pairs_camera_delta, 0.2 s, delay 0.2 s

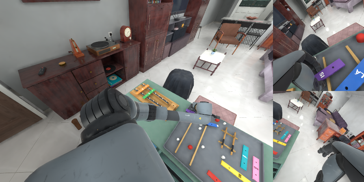R 488 426 -119, 0 70 72, 88 -34 33, 96, tips 17 -13 122, 29 106 123, 6 107 125, -18 107 121. L 467 177 738, 0 70 71, -47 63 -62, 21, tips 17 -28 123, 25 -66 124, 6 -65 124, -13 -40 64. Base. Head 62 46. Camera 681, 0 -70 -72

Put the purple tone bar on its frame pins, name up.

R: position x=+0 y=+0 z=+0 thumb thumb_x=+0 thumb_y=+0 thumb_z=+0 | L: position x=-1 y=-12 z=-12 grip=-15 thumb thumb_x=+1 thumb_y=-14 thumb_z=-4 index index_x=-1 index_y=+8 index_z=-2 middle middle_x=+0 middle_y=+7 middle_z=-2 ring ring_x=+0 ring_y=+0 ring_z=-4 | base forward=+0 left=+0 turn_left=+0.0
